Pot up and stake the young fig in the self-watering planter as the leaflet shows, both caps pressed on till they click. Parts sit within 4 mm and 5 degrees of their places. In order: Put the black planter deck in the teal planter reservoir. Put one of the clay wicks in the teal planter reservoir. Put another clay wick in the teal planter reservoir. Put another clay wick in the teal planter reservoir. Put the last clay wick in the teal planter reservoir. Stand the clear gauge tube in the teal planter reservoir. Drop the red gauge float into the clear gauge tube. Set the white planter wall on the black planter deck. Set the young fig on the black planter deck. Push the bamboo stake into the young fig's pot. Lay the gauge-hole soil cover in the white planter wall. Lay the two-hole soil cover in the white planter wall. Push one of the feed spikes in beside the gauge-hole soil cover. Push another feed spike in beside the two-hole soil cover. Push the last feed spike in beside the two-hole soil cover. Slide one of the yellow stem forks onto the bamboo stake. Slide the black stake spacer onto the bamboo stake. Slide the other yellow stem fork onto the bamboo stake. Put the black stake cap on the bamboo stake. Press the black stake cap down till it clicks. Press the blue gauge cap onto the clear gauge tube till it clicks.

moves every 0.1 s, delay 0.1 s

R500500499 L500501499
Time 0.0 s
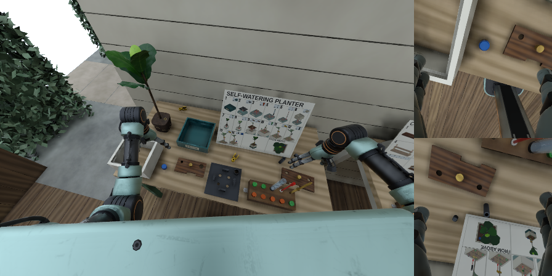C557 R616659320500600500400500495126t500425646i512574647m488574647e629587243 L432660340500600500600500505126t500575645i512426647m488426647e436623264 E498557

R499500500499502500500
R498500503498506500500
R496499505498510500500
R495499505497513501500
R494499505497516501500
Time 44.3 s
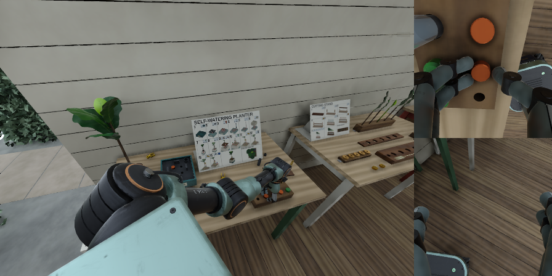C539 R587661218558563552572490431126t500425646i512574647m488574647e499602134 L580684357500600500527500404021t500520645i512482646m488482646e516609313 E553539

Li500504500m500504500
Li500504500m500504500
Li500505500m500504500
Lt500499500i500501500m500501500
Lt500496499i500502499m500502499
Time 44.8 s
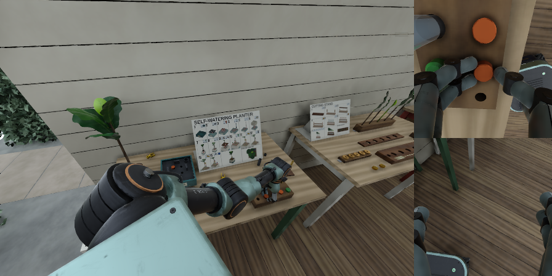C539 R587661218558563552572490431126t500425646i512574647m488574647e499602134 L580684358500600500527500404019t500522645i512486647m488486647e516609313 E553539

Lt500492498i500505498m500504498
Li500506498m500506498
Lt500492498i500507498m500507498
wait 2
L500496500
L500490500
L500485500
L499485500
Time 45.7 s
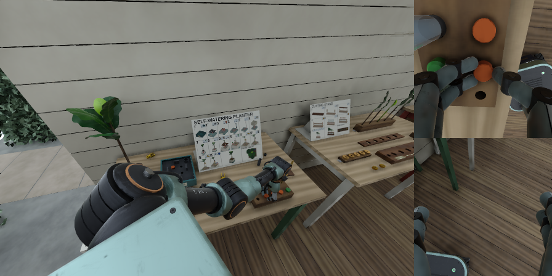C539 R587661218558563552572490431126t500425646i512574647m488574647e499602133 L580682358500600500527500404016t500519645i512486646m488487646e516610312 E553539

L499484500
L499482500
L497480502500497500500
L493478505500493500500
L484480511500490500500
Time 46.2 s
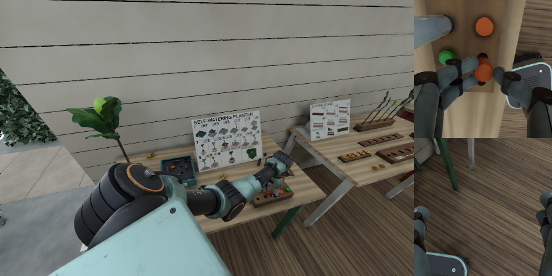C539 R587661218558563552572490431126t500425646i512574647m488574647e499602133 L579673358501600500528500404016t500519645i512486646m488487646e514611312 E553539

L476482516500487500500
L468485521500484501500
L462486524500482501500
L457487525499481500500
L456488525499481500500
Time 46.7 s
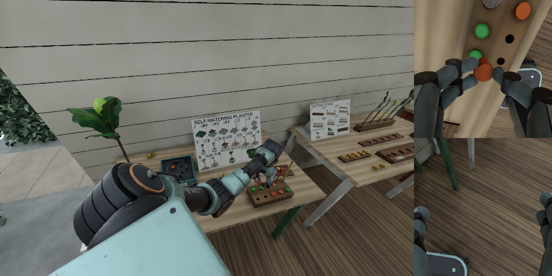C539 R587661218558563552572490431126t500425646i512574647m488574647e499602133 L566663367500600501551500414016t500519645i512486646m488487646e505615317 E553539

L453489525500481500500
L452490523500481500500
L452491522500481500500
L451491522500480500500
L450493521500480500500
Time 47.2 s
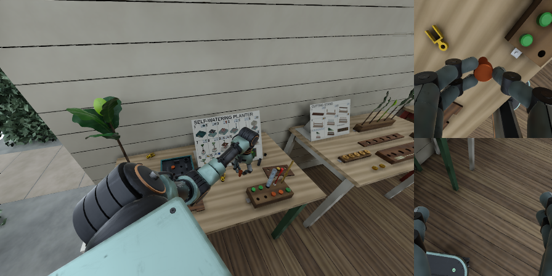C539 R587661218558563552572490432126t500425646i512574647m488574647e499602133 L542657379501600500577500437016t500519645i512486646m488487646e485617327 E553539

L450494520499481500500
L449495520499480500500
L448496519500480500500
L448498518500481500500
L448498518500481500500
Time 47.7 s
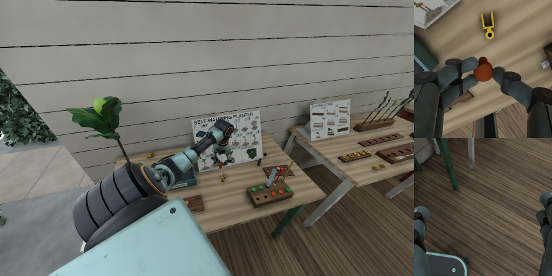C539 R587661218558563552572490432126t500425646i512574647m488574647e499602133 L516654390501600500595499468016t500519645i512486646m488487646e458610337 E553539

L448500518500481500500
L447502518500481500500
L445504518500480500500
L446506518500481500500
L446509518500481500500
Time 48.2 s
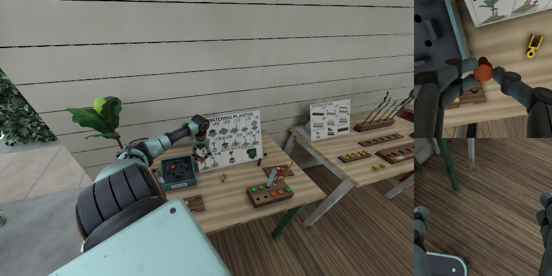C539 R587661218558563552572490432126t500425646i512574647m488574647e500602133 L488654400501600500600499503016t500519645i512486646m488487646e434592342 E553539

L448512518500481500500
L452516517500481500500
L457519516500482500500
L468521512500485500500
L480521507500488500500
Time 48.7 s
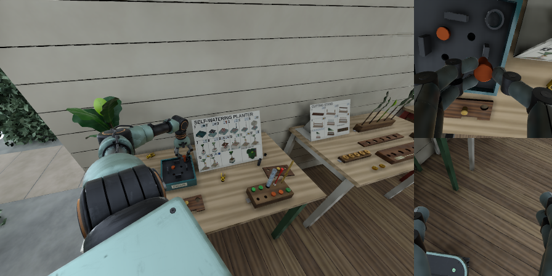C539 R587661218558563552572490432126t500425646i512574647m488574647e500602133 L462661409501600500593499536016t500519645i512486646m488487646e425580343 E553539

L490523504501492501500
L496524501501496501500
L500522499
L501518499
L501511499500500500500
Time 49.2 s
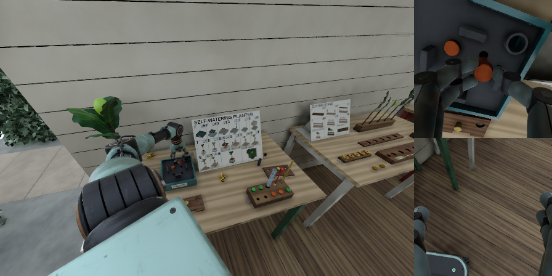C539 R587661218558563552572490431126t500425646i512574647m488574647e499602133 L457672411501600500588499548016t500519645i512486646m488487646e429590340 E553539

hold
L500500500
hold
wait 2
L501501501
L500502501
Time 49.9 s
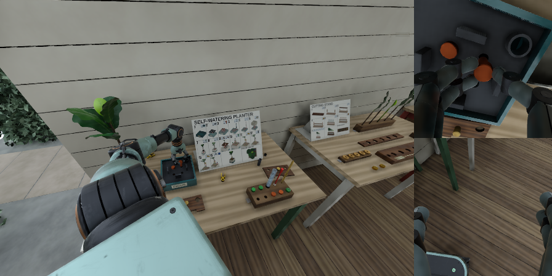C539 R587661218558563552572490431126t500425646i512574647m488574647e499602133 L457675411501600500588499548016t500519645i512486646m488487646e431592340 E553539

L500503500
L500504499
L501505499
L500507499
L500509499
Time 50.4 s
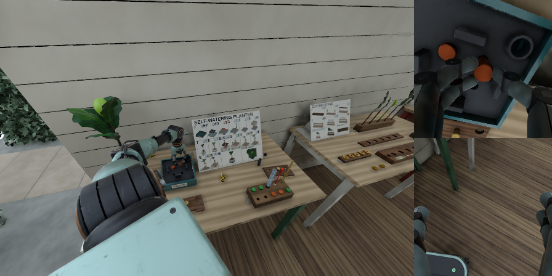C539 R587661218558563552572490431126t500425646i512574647m488574647e500602133 L457677411501600500588499547016t500519645i512486646m488487646e432593340 E553539

L500513500
L500515500
L500515499
L500512499
L501507500
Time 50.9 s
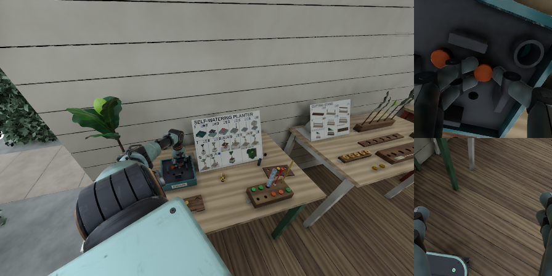C539 R587661218558563552572490431126t500425646i512574647m488574647e499602133 L457683411501600500588499548016t500519645i512486646m488487646e436597339 E553539

L500503500
hold
hold
Lt500494498i500505499m500504499
Lt500498499i500502499m500501499
Lt500501500i500499500m500499500
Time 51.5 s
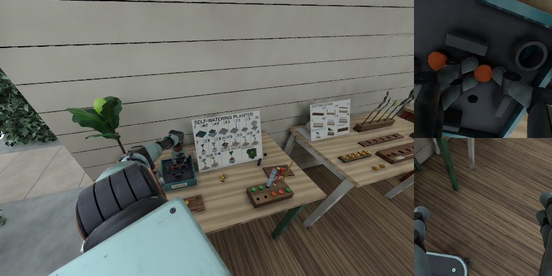C539 R587661218558563552572490431126t500425646i512574647m488574647e500602133 L457684411501600500588499547016t500519645i512486647m488487646e437598339 E553539

Lt500502500i500498500m500498500
Lt500503500i500497500m500497500
Lt500504500i500495500m500496500
Lt500506500i500490500m500491500
Lt500502500i500492500
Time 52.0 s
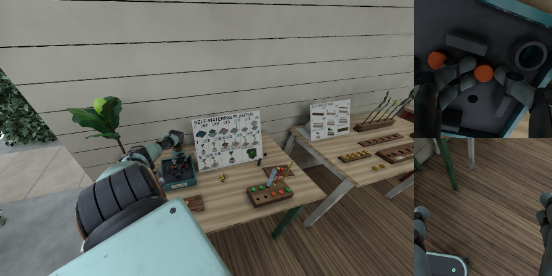C539 R587661218558563552572490431126t500425646i512574647m488574647e499602133 L457684411501600500588499548023t500523645i512483647m488483646e437598339 E553539

hold
hold
hold
hold
L500500499
L500494499
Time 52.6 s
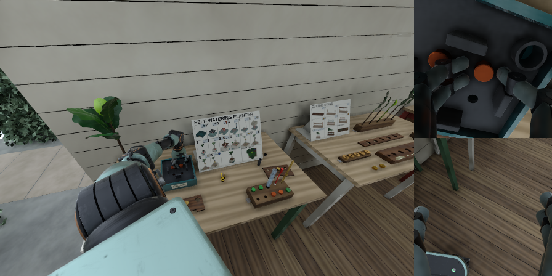C539 R587661218558563552572490431126t500425646i512574647m488574647e499602133 L457684411501600500588499548032t500525646i512476647m488476647e437598339 E553539

L500488500
L500485500
L500484499
L500481499
L500479500
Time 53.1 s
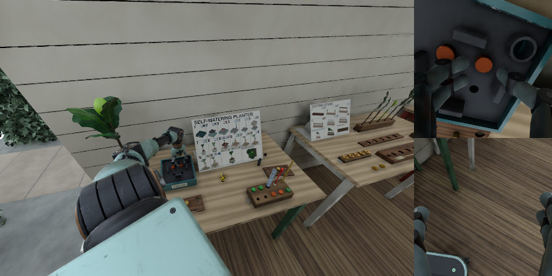C539 R587661218558563552572490431126t500425646i512574647m488574647e499602133 L457677411501600501588499548032t500525646i512476647m488476647e433595339 E553539

L500480500
L500482499
L501489499
hold
hold
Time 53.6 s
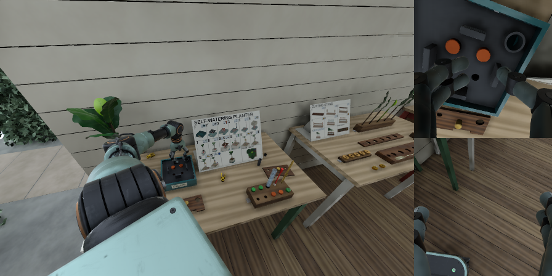C539 R587661218558563552572490431126t500425646i512574647m488574647e500602134 L457669411501600500588499548032t500525646i512476647m488476647e428587341 E553539

hold
hold
B504494505
B511484514
B519472524
B526463533
